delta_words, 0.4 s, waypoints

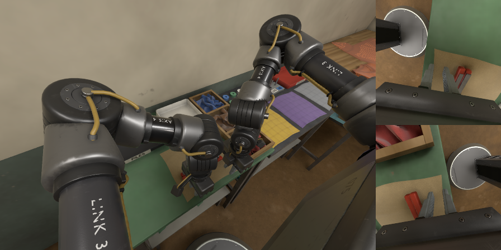R 187 584 316, 0 100 0, 53 0 -85, 21. L 51 584 234, 0 100 0, -53 0 85, 22. Base. Camera 615, 3 74 67, 100 -5 0

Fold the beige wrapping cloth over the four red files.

R left 3 down 17 away 3 tipaway 0 L left 2 down 18 away 1 B500500500
